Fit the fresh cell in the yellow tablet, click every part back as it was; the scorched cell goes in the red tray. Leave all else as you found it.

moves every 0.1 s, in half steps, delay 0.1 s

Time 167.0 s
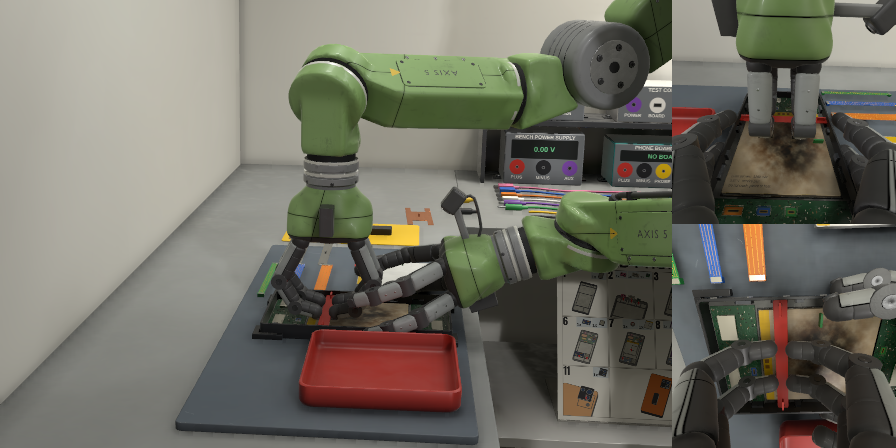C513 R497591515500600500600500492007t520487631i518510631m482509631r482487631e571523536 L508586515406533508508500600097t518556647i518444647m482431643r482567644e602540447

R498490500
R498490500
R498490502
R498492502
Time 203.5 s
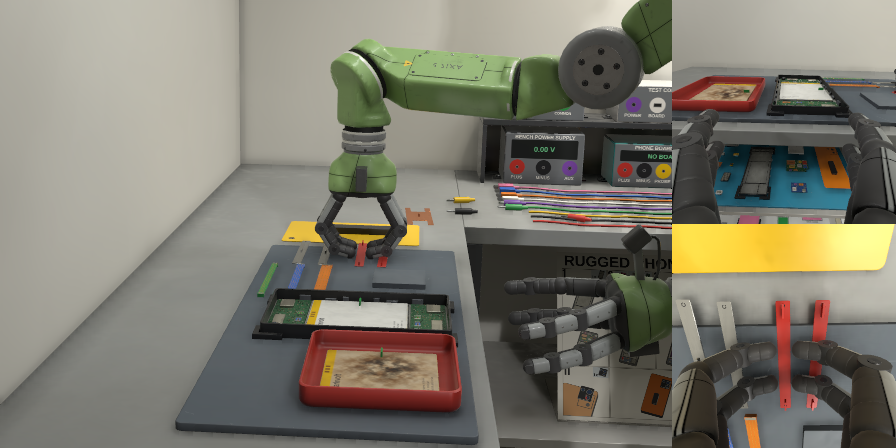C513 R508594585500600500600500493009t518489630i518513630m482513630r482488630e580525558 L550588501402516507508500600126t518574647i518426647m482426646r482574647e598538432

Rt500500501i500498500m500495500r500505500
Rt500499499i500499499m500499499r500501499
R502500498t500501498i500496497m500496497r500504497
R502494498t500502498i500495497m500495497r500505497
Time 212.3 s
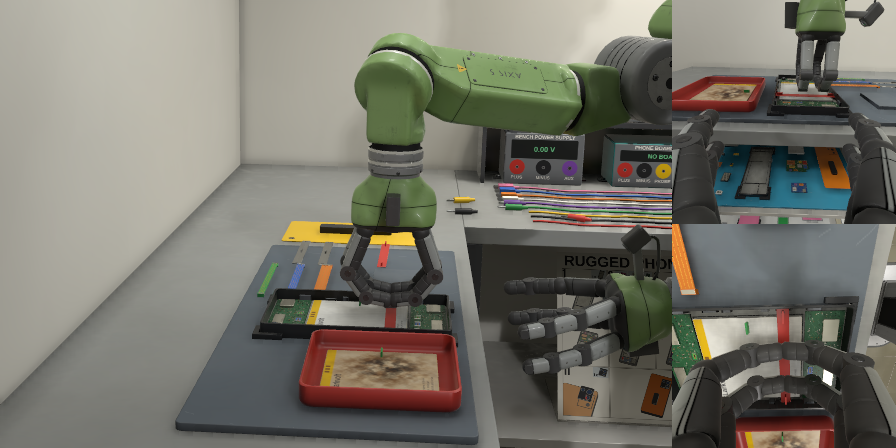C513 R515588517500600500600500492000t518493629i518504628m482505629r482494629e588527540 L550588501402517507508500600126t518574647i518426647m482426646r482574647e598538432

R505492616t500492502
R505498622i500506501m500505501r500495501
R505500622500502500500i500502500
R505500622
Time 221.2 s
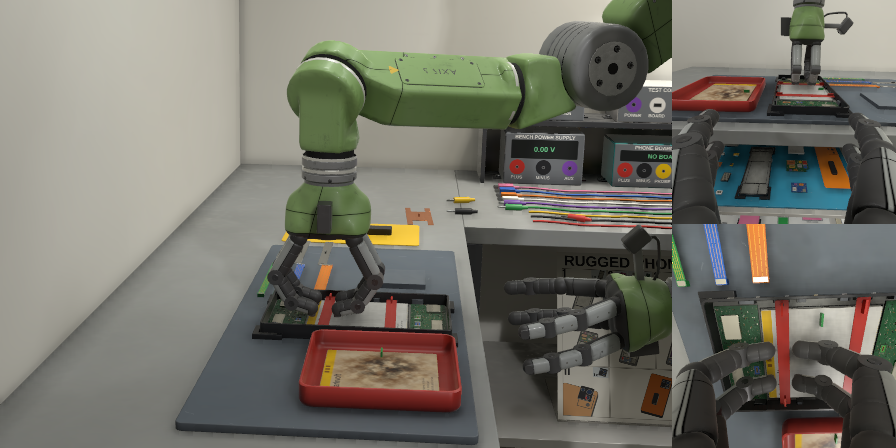C513 R497591515499600500600501491015t518485630i518516631m482515631r482484631e571523536 L550588501402517507508500600126t518574647i518426647m482426646r482574647e598539432

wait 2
Rt500505500i500495500m500495500r500505500
R502500502500498500500
Rt500504500i500494500m500495500r500505500
R502500500t500503500i500494499m500495499r500506499
R502502500t500503501i500494500m500495500r500505500
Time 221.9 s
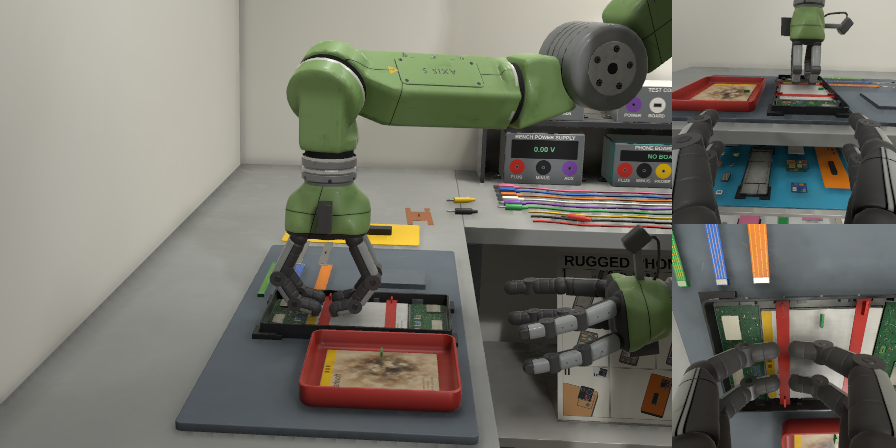C513 R497591516500600500600500492006t518490630i518511631m482511631r482489631e571523536 L550588501402517507508500600126t518574647i518426647m482426646r482574647e598539432

R502506500t500503500i500495500m500495500r500505500
R502508500t500504500m500496500r500504500
R502510500t500502498i500496497m500496497r500504497
R504516500t500510493i500484489m500484489r500516489
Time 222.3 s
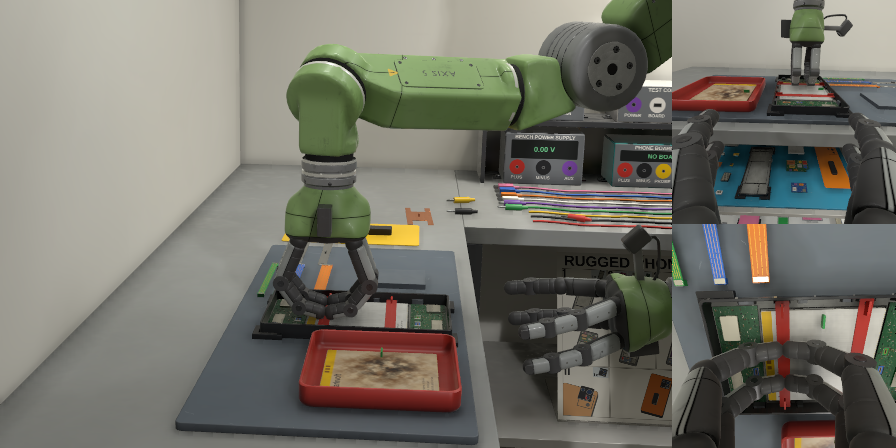C513 R497592515499600500600501492000t518493631i518506631m482507631r482493631e571523536 L550588501402517507508500600126t518574647i518426647m482426646r482574647e598539432

R504520502t500518485i500473477m500473477r500527477
R506524502t500522482i500469471m500468471r500532471
R506528502r500531472
R506530502
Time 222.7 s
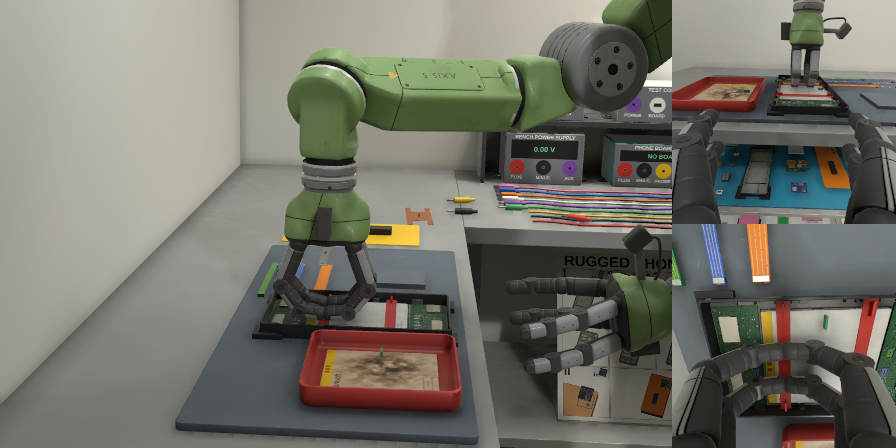C513 R496593515499600500600501492000t518495629i518505629m482505629r482495629e571523536 L550588501402516507508500600126t518574647i518426647m482426646r482574647e598539432

R506532502
Ri500469472
R506530502
R506516502
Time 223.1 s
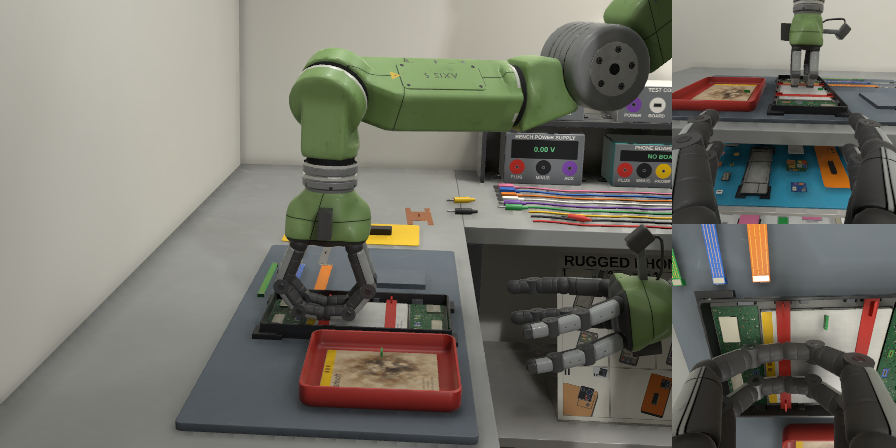C513 R496593515498600500600502492000t518495628i518505629m482505629r482495629e571523536 L550588501402516507508500600126t518574647i518426647m482426646r482574647e598539432

R504502502
R504498500
hold
Rr500531471
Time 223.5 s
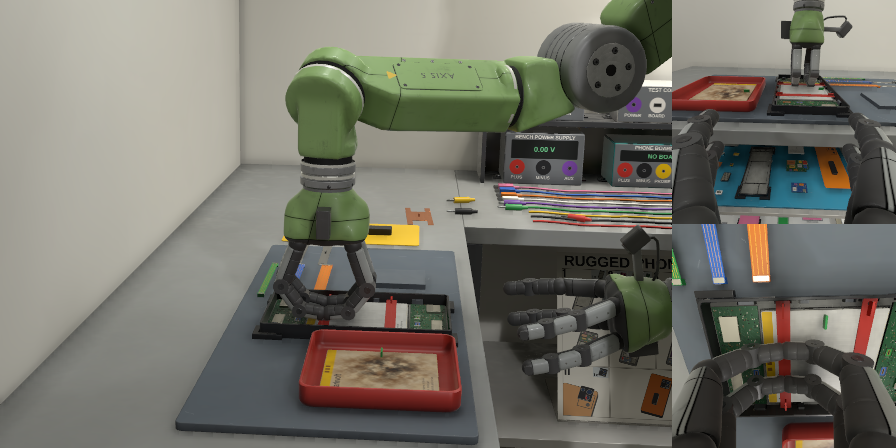C513 R496592515500600500600500492000t518495629i518504629m482505629r482495629e571523536 L549588501402517507508500600126t518574647i518426647m482426646r482574647e598539432

Ri500469471
hold
hold
R500482502
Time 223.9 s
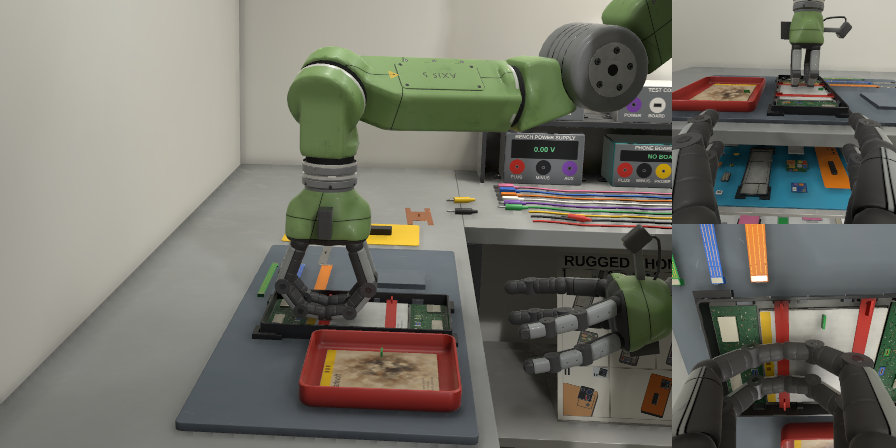C513 R497592515500600500600500492000t518495629i518504629m482505629r482495630e571523536 L550588501402516507508500600126t518574647i518426647m482426646r482574647e598539432

R502466502
R502458500t501519484i500471473m500471473r500529473
R502462500t501515487i500475479m500476479r500525479
R500470500t500511490i500480484m500481484r500520484
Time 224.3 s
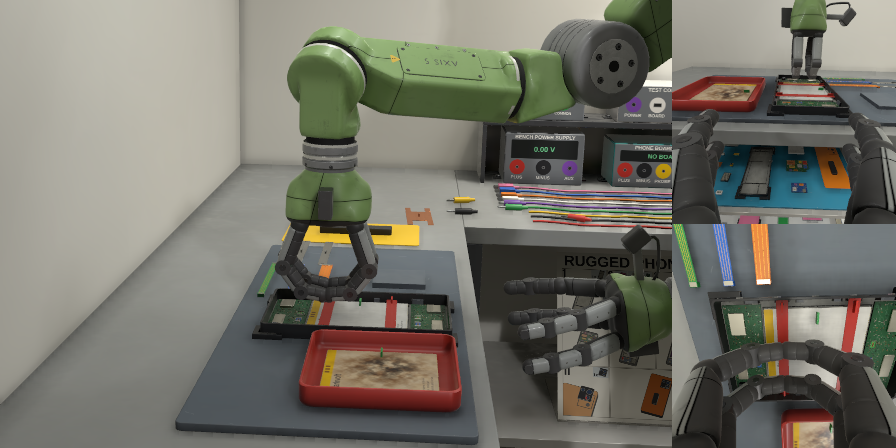C513 R497586516499600500600501492000t518495629i518504629m482505629r482495630e572522536 L550588501402517507508500600126t518574647i518426647m482426646r482574647e598539432

R502482500t500507493i500486489m500486489r500514489
R502490500t500503497i500492494m500492494r500508494
Rt500499500i500499499m500498498r500502498
Rt500497501i500502501m500502500r500499500
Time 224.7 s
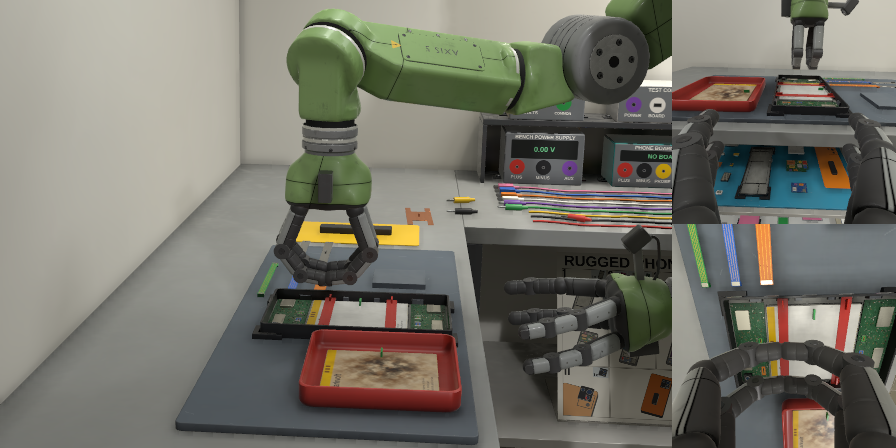C513 R497583516499600500600501492000t519493629i518504629m482505629r482494629e571521536 L550588501402517507508500600126t518574647i518426647m482426646r482574647e598539432

R502500500t500498500i500502500
Rt500499500r500499500
Rt500493507i500507507m500507506r500495504
Rt500473518i500529519m500529518r500471518
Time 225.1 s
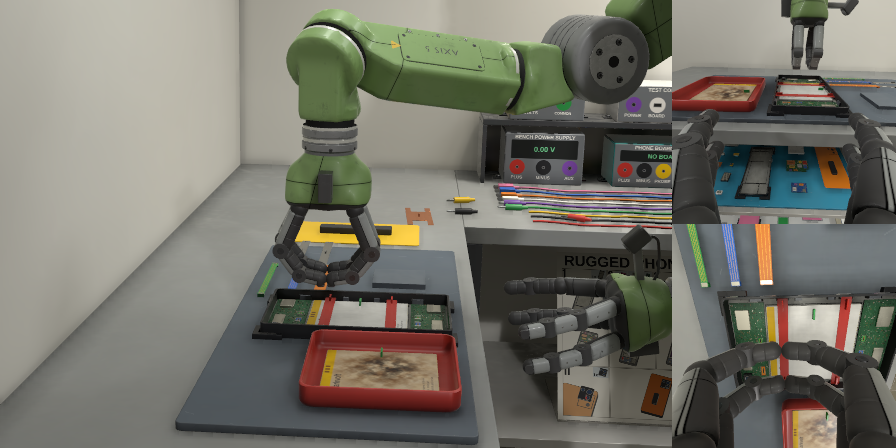C513 R497583516500600500600500492000t518490630i518506629m482508630r482493630e571521536 L550588501402517507508500600126t518574647i518426647m482426646r482574647e598539432

Rt500453518i500550519m500548519r500452519
Rt500447508i500558508m500555509r500444510
Ri500539499
Ri500522496m500521497r500478497
